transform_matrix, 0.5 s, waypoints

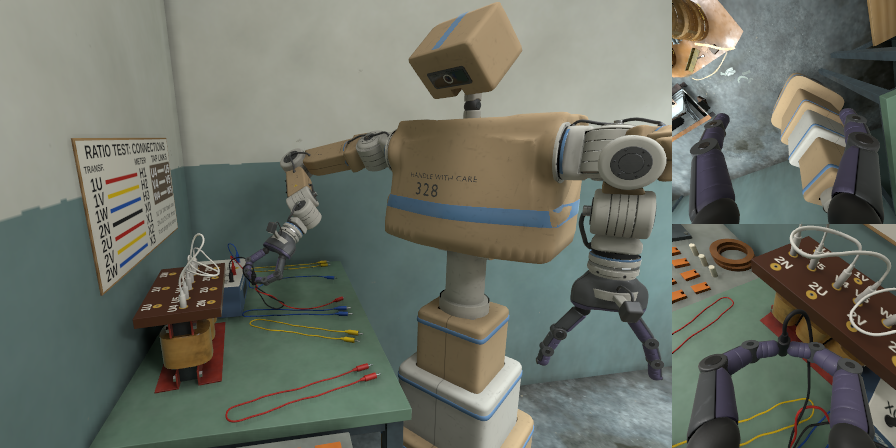R 419 -360 182, 80 1 -60, 15 -97 18, 7, tips 0 -13 130, 0 11 131. L 251 330 182, 0 0 -100, 47 -88 0, 126, tips 0 75 146, 0 -74 147. Base. Camera 880 400 531, -69 -69 -23, -70 71 -3
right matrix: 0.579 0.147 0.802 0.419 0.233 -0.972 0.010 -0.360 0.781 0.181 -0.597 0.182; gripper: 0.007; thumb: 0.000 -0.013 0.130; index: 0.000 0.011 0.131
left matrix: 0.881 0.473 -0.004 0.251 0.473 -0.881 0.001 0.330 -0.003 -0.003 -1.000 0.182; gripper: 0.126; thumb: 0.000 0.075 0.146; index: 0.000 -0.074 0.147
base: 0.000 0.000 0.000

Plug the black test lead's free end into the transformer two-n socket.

right matrix: 0.581 -0.055 0.812 0.443 0.094 -0.987 -0.133 -0.335 0.809 0.154 -0.568 0.200; gripper: 0.000; thumb: 0.000 0.000 0.122; index: 0.000 -0.009 0.118
left matrix: 0.881 0.473 -0.004 0.251 0.473 -0.881 0.000 0.331 -0.004 -0.003 -1.000 0.182
